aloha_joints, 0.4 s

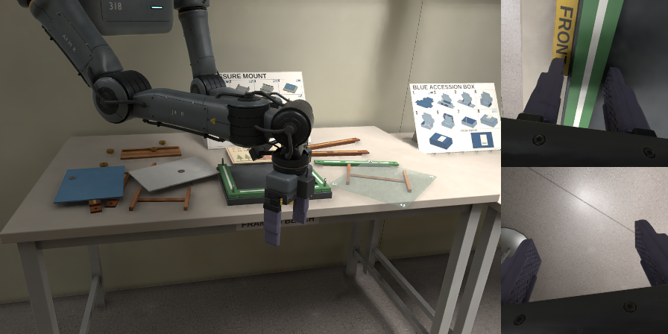R joints 34 -6 -8 59 -10 -93 22, 609 -135 98, 1 0 -100, 5 100 0, 94. L joints 10 -2 -17 84 32 -95 30, 470 159 36, -2 -2 -100, -70 71 0, 40. Torso joints 559. Base. Camera 902 -735 485, -50 79 -37, 84 54 3
[0.170, -0.027, -0.305, 1.462, 0.558, -1.658, 0.530, 0.43, 0.592, -0.101, -0.132, 1.021, -0.171, -1.615, 0.386, 1.00, 0.559, 0.000, 0.000, 0.000]

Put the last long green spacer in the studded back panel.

[0.173, -0.016, -0.315, 1.485, 0.562, -1.683, 0.536, 0.43, 0.593, -0.102, -0.131, 1.020, -0.171, -1.615, 0.386, 1.00, 0.559, 0.000, 0.000, 0.001]
